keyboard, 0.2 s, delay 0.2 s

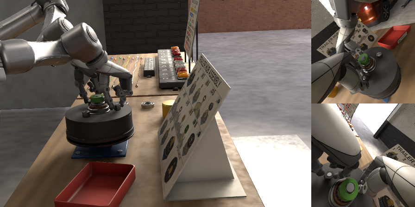R -132 346 1112, 0 100 0, 77 0 64, 8, tips 16 33 135, 17 67 136, 6 47 80, -11 43 71. L -218 346 1162, 0 100 1, -88 -1 48, 9, tips 16 -34 134, 16 -71 136, 7 -47 80, -11 -44 71. Base. Camera 487, -1 30 95, 100 4 0

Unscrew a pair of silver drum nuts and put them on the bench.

R> w1 q11 x8 thumb 1 6 -2 index 1 -6 -3 ring 0 0 -1 L> w1 q11 x9 thumb 1 -6 -3 index 2 11 -3 middle 0 0 -3 ring 0 0 -2
